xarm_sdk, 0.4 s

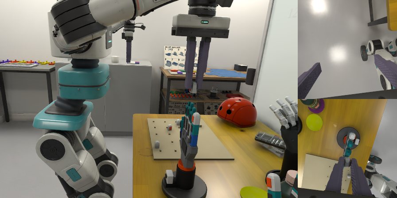R 417 -438 313, 0 2 -100, -99 -11 0, 17. L 220 380 275, 0 0 -100, 0 -100 0, 128. Base. Camera 265 -973 432, 7 95 -29, 100 -5 5
right.set_servo_cartesian([417.0, -437.8, 313.3, -180.0, 1.0, -83.9])
right.set_gripper_position(112)
left.set_servo_cartesian([219.9, 380.4, 275.3, 180.0, 0.0, 0.0])
left.set_gripper_position(850)
base.move(0.0, 0.0, 0.0)

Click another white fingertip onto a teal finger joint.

right.set_servo_cartesian([417.3, -470.5, 288.5, -180.2, -0.2, -90.0])
right.set_gripper_position(0)
left.set_servo_cartesian([219.9, 380.5, 274.6, 180.0, 0.0, 0.0])
base.move(-0.2, 0.0, 0.0)
